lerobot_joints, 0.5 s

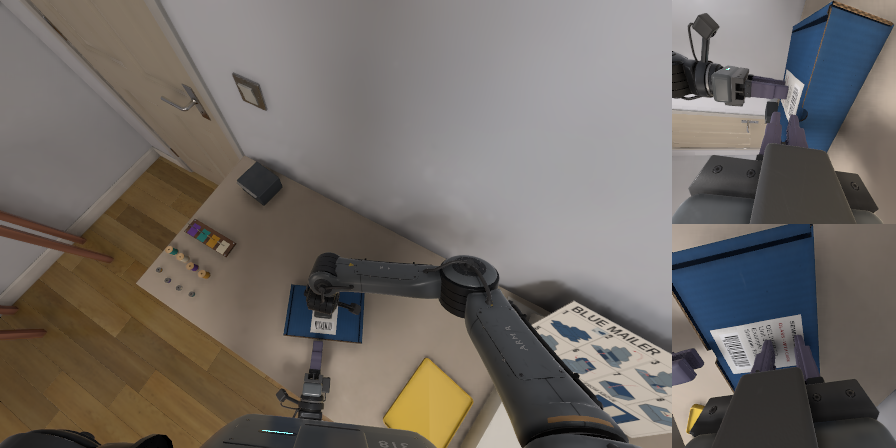R joints 51 4 -102 87 -72 -39 81, 267 42 959, 0 0 -100, 100 -1 0, 30. L joints -46 -1 -40 77 46 45 -80, 141 53 972, 98 0 -18, -18 0 -98, 12. Torso joints 692. Base. Head 5 69. Camera 216 5 1799, 36 3 -93, 9 -100 0
{"right_j1.pos": 50.8, "right_j2.pos": 3.7, "right_j3.pos": -101.7, "right_j4.pos": 86.8, "right_j5.pos": -72.5, "right_j6.pos": -38.5, "right_j7.pos": 81.4, "right_grip.pos": 32, "left_j1.pos": -46.2, "left_j2.pos": -1.3, "left_j3.pos": -40.0, "left_j4.pos": 77.3, "left_j5.pos": 46.5, "left_j6.pos": 45.2, "left_j7.pos": -80.4, "left_grip.pos": 13, "t1.pos": 692.1, "forward.pos": 0.0, "left.pos": 0.0, "turn_left.pos": 0.0, "pan.pos": 5.1, "tilt.pos": 68.7}

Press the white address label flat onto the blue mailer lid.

{"right_j1.pos": 55.8, "right_j2.pos": 3.8, "right_j3.pos": -106.5, "right_j4.pos": 94.3, "right_j5.pos": -71.7, "right_j6.pos": -35.5, "right_j7.pos": 89.5, "right_grip.pos": 32, "left_j1.pos": -56.2, "left_j2.pos": 11.1, "left_j3.pos": -37.8, "left_j4.pos": 91.3, "left_j5.pos": 47.7, "left_j6.pos": 44.4, "left_j7.pos": -76.1, "left_grip.pos": 54, "t1.pos": 691.8, "forward.pos": 0.0, "left.pos": 0.0, "turn_left.pos": 0.0, "pan.pos": 5.3, "tilt.pos": 68.7}
